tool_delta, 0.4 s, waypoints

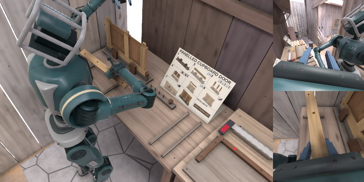R -171 1022 1055, -38 70 60, 68 -23 69, 45. L -57 558 1063, 22 10 -97, -96 22 -20, 48. Base. Camera 1170, 1 75 66, 100 -1 0

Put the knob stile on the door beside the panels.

R494574403486506473489 L442464509506475448500
